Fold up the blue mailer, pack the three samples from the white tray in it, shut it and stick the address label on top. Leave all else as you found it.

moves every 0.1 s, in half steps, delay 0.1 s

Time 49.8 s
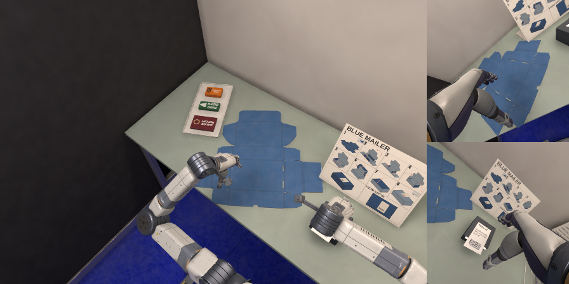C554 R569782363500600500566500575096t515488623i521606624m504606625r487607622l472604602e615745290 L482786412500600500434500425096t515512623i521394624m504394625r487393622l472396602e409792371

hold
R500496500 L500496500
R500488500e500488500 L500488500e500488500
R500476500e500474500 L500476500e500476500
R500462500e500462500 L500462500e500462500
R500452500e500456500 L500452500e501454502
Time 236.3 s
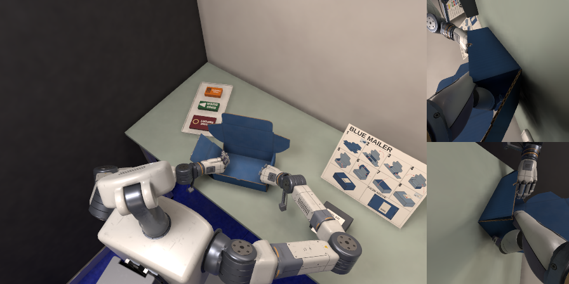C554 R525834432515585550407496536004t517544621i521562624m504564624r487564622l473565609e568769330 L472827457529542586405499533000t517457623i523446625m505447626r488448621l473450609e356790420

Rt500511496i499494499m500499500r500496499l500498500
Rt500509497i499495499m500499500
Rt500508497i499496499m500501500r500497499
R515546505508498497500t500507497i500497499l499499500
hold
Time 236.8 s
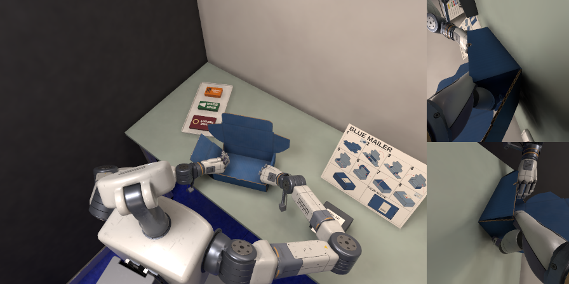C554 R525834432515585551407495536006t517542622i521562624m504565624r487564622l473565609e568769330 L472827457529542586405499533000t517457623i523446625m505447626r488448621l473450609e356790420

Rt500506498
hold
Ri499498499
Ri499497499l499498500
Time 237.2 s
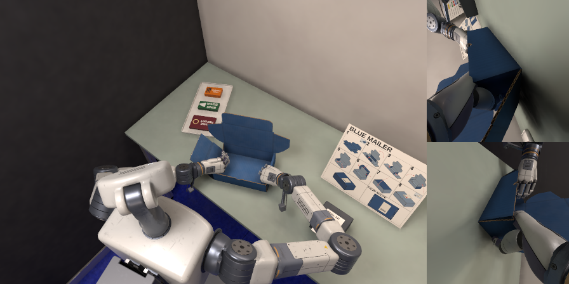C554 R525834432515585551407495536007t517542622i521562624m504565624r487564622l473565610e568769329 L472827457529542586406499533000t517457623i523446625m505447626r488448621l473450609e356790420

hold
Rt500507498m500499500 Lt503467482i497520490m500510494
R512542504497496499500t501518492i500491497m500496499r500496499 L502522513499502496500t501484494i498509497m500505498r500501500
R512540507485496503500t503530483i500484494m500493497r501494498l500498499 L499508513484500501500t500501500i501500500m500499500r500499500
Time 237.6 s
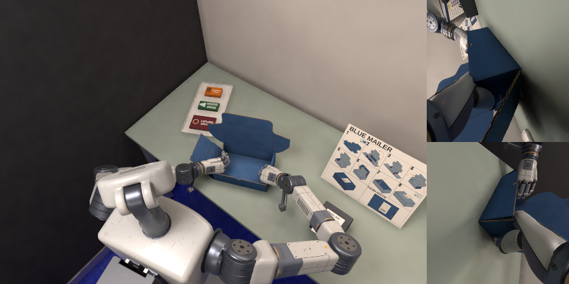C554 R525834432515585551407495536006t517542622i521562624m504565624r487564622l473565610e568769329 L472827457529542586406498533000t516457623i521445625m505447626r487448621l473450609e356790420

R510534508474496505500t504531482i500483493m500493497 L499494513476500504500t501502500i501497500m500497500r500497500l500497500
R508530509468496506500i499483494m500493498l500497499 L499480513472500509500t502504500i501496500m500496500r500496500l500495500
R505526508466496506500l500498500 L500472507468500509500t500513500i500487500m500490500r499488501l500481500
R502524506464498507500 L499468506464500511500t499526500i500477499m500477499r500478501l499475501
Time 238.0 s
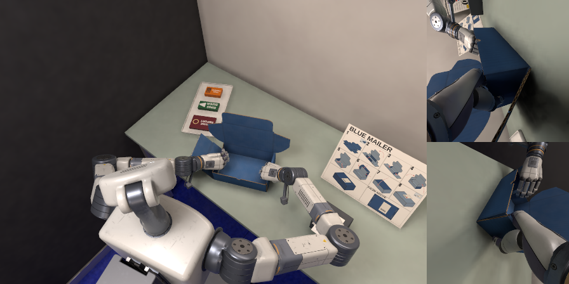C554 R526835433511593536406498534004t516544621i520562624m504563623r488563621l473564609e567768334 L471825458526559576405500532005t517462624i522442626m505443626r487444621l472445609e356782427

R499520506463498505500 L497466502462500511500t499528501i499477500m500473500r500474500l500472500
R499518506463498505500 L492460503462502511500i499484500r501482500l501484500
R496516505461498506500 L490454499461502509500t499509500m499492500r500490500
R496514505461500506500 L486450500459502507500l500496499
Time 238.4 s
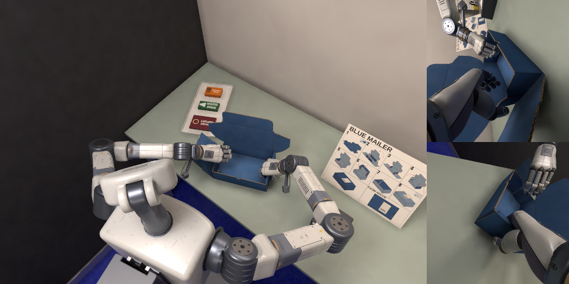C554 R525835433506599512405502532004t516544622i519562624m504563623r488562621l473563609e564767346 L469816457521580556405502532061t515491625i522416626m505415626r487416622l473416610e356764437

R495512503470500505500 L481448500460502505500
L473448503461502502500
L467446505458504498500
L461442506459504496500
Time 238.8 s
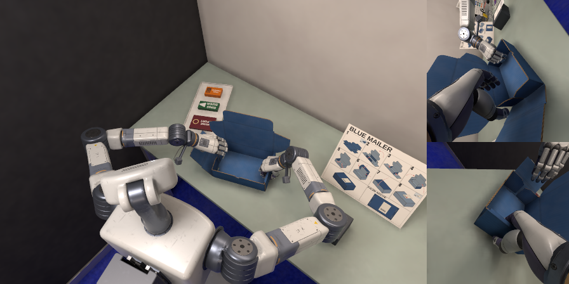C554 R525835433503600500405503532003t516544622i519562624m504562623r488562621l473563609e561767352 L464806456520593532406509533062t515492624i522415626m504415626r487414622l472413609e353753439

Rt504530482i501481493r500497499 L454446511460504493500
L450450511460506490500
L442462514461506485500
L434476516464504481500
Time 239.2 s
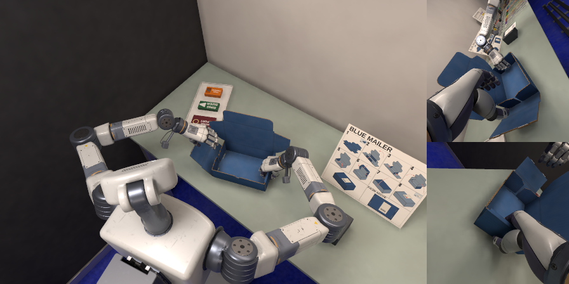C554 R525835433503600500405503532003t517544622i521562625m504562623r488562621l473563609e561767352 L456796457526596509408522532062t515492624i522415626m504415626r487414622l472413609e347750437

L423500521468502476500
L416522526473502472500
L415552527479502471500
L423574528484502472500
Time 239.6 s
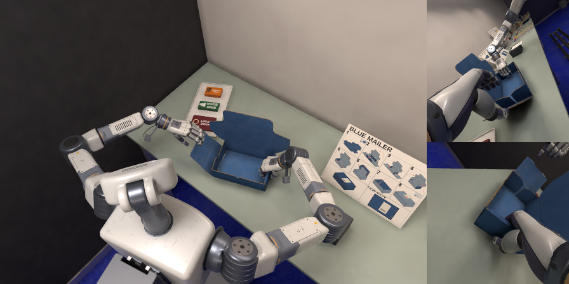C554 R525835433503600500405503532003t517544622i521562625m504562623r488562621l473563609e561767352 L440798461545589488415546527062t515492624i522415626m504415626r487414622l472412609e336754427

L430592529488504474500
L439598528489506476500e516570485
L457576518494504483500e518562488
L479540509
